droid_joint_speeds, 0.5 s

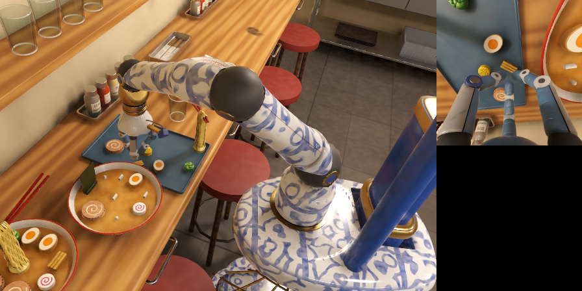R joints -30 43 -60 99 41 63 -78, 520 -101 956, 1 0 -100, 83 56 0, 13, tips 0 -14 146, 12 7 146, -13 8 147. Torso joints 534. Base. Camera 324 642 1721, -3 -72 -69, -99 -7 11

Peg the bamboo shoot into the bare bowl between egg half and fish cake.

[0.06, 0.07, 0.07, 0.05, 0.09, -0.10, -0.07, 0.91, 0.000, 0.000, 0.000, 0.000, 0.000, 0.000, 0.000, 0.000, 0.000, 0.000, 0.000, 0.000, 0.000]
